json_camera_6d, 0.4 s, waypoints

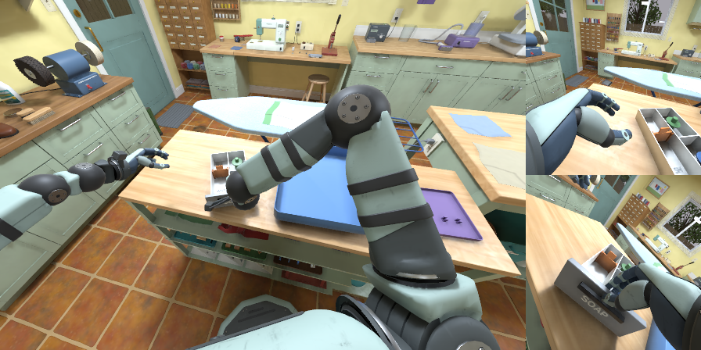R -111 65 606, -22 55 81, -18 -83 52, 7, tips 12 34 104, 18 54 107, 3 54 106, -8 34 55. L -330 -48 591, 74 13 66, 41 69 -59, 36, tips 13 -15 105, 20 -64 105, 5 -64 105, -8 -34 56. Base. Head -14 49. Camera 1407, 0 -65 -76
{"right": {"position": [-0.111, 0.065, 0.606], "rotation": [-0.958, 0.033, -0.285, -0.183, -0.835, 0.519], "gripper": 0.007, "thumb": [0.012, 0.034, 0.104], "index": [0.018, 0.054, 0.107], "middle": [0.003, 0.054, 0.106], "ring": [-0.008, 0.034, 0.055]}, "left": {"position": [-0.330, -0.048, 0.591], "rotation": [0.529, -0.710, -0.465, 0.407, 0.693, -0.595], "gripper": 0.036, "thumb": [0.013, -0.015, 0.105], "index": [0.020, -0.064, 0.105], "middle": [0.005, -0.064, 0.105], "ring": [-0.008, -0.034, 0.056]}, "base": [0.000, 0.000, 0.000], "head": [-0.244, 0.856]}

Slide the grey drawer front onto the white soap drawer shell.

{"right": {"position": [-0.111, 0.070, 0.613], "rotation": [-0.958, 0.033, -0.286, -0.183, -0.835, 0.519], "gripper": 0.000, "thumb": [0.012, 0.047, 0.100], "index": [0.018, 0.047, 0.104], "middle": [0.003, 0.048, 0.105], "ring": [-0.008, 0.034, 0.056]}, "left": {"position": [-0.330, -0.048, 0.591], "rotation": [0.529, -0.710, -0.465, 0.407, 0.693, -0.595], "gripper": 0.037, "thumb": [0.013, -0.015, 0.105], "index": [0.020, -0.063, 0.105], "middle": [0.005, -0.064, 0.105], "ring": [-0.008, -0.034, 0.056]}, "base": [0.000, 0.001, 0.001], "head": [-0.242, 0.855]}
